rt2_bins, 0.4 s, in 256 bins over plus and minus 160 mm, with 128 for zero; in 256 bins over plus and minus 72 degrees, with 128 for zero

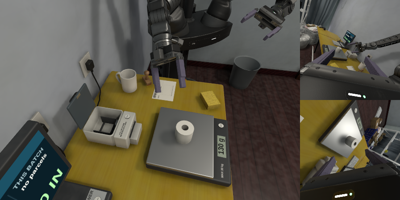R 504 -409 192, 72 -18 -67, 66 45 60, 110. L 421 40 292, 30 -95 -7, -90 -30 31, 110. Camera 934 -668 645, -64 27 -72, 40 92 -1

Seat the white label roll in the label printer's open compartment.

0 177 134 107 86 143 156 0 128 128 128 128 128 128 0
